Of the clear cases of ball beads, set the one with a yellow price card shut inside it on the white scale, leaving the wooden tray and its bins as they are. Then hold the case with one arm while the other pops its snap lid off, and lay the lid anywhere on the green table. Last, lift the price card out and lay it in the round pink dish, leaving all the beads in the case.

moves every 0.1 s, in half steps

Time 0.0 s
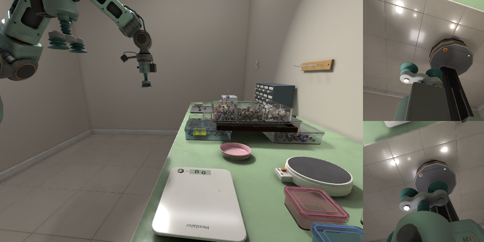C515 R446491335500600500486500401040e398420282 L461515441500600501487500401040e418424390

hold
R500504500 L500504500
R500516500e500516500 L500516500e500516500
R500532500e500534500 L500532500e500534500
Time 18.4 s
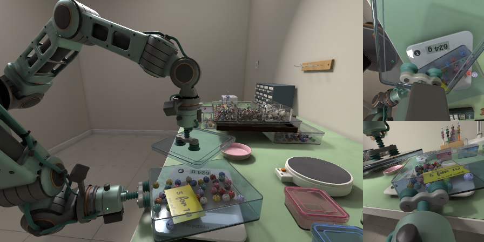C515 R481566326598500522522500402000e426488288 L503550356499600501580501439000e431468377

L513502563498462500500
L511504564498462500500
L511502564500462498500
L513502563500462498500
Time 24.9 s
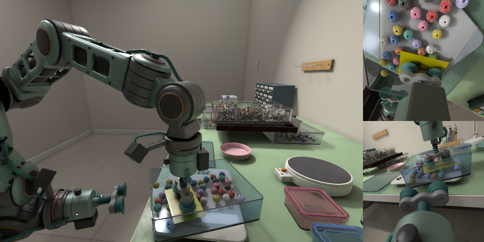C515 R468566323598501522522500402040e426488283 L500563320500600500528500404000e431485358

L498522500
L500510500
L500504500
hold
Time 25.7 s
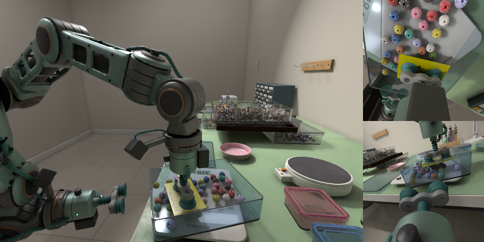C515 R468566323598501522522500402040e426488283 L500561320500600500528500404000e431484358

L511426521497490497500
L528448544493480494500
L539480565492472492500
L547500577490466489500
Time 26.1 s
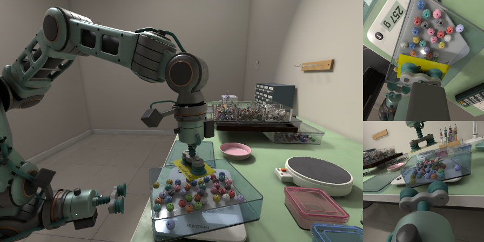C515 R468566323598501522522500402040e426488283 L507551331506600495544493410000e431477365

L548502580489464487500
L548500580489464487500
L549500578489466487500e511492548
L549502578489466487500
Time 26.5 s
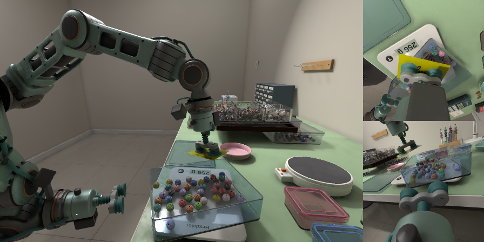C515 R468566323598500522522500402040e426488283 L516551346515598490562482424000e434475377

L549500578489466487500
L548500580488464489500
L548500580488464489500
L549502578489466487500
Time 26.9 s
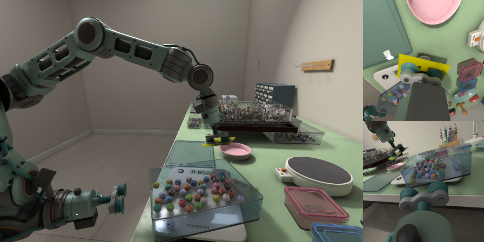C515 R468566323598501522522500402040e426488283 L528551366528595487579469447000e437476388

L549500578491466487500
L549502578491464487500
L550504574489466487500
L557514560490472489500
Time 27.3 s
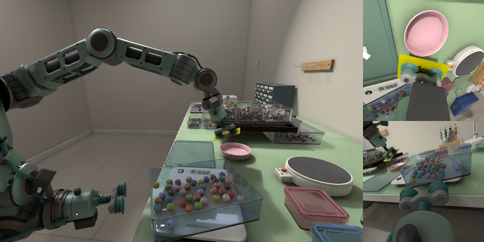C515 R468566323598501522522500402040e426488283 L538552382540591488586459471000e440481397

L563524544494478492500
L556530522
L544526505499496498500
L523514498
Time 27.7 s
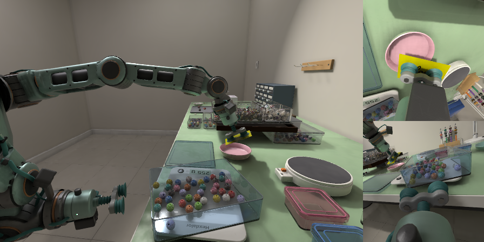C515 R468566323598501522522500402040e426488283 L549558387542590489587456479000e445501396

L507504498
hold
hold
hold
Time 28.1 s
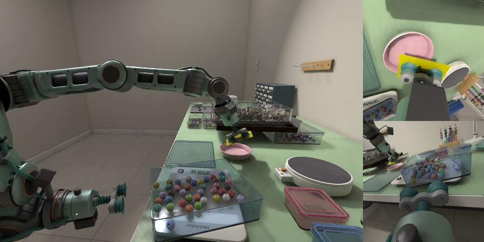C515 R468566323598501522522500402040e426488283 L549558386543590489587456479000e446504395

hold
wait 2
L499500498
hold
hold
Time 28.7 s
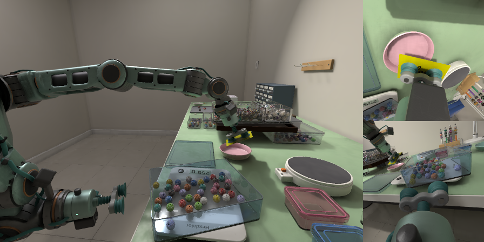C515 R468566323598501522522500402040e426488283 L549558386543590489587456479000e446503395

hold
L501516504
L501534506
L501538504
L501530502
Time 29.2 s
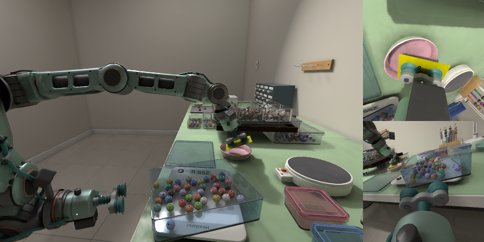C515 R468566323598501522522500402040e426488283 L549563387543590489587456479000e446507395

L500526502
L500520500
L500512500
hold
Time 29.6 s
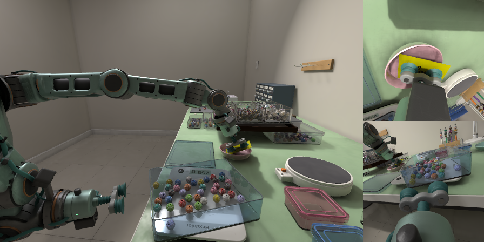C515 R468566323598501522522500402040e426488283 L549568387543590489587456479000e446511395

L500500500
hold
hold
L500500500500500500530
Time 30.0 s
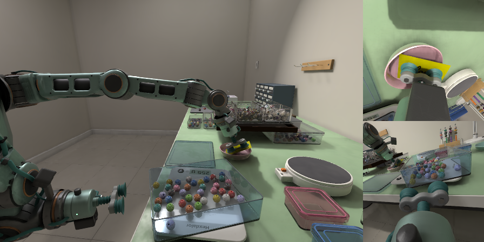C515 R468566323598501522522500402040e426488283 L549568387543590489587456479000e446511395

hold
hold
hold
hold
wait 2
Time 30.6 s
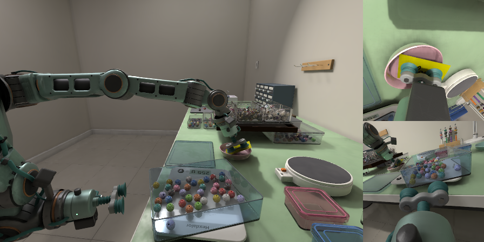C515 R468566323598501522522500402040e426488283 L549568387543590489587456479040e446511395

hold
hold
hold
L500496502
L493482502
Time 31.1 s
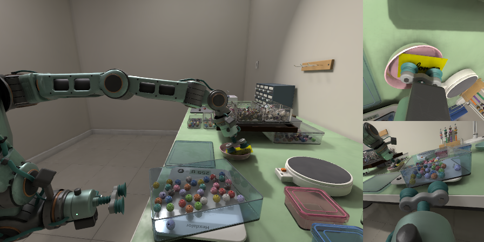C515 R468566323598501522522500402040e426488283 L549567387543590489587456479040e446511395

L483464504
L466440504
L454426503
L450420502
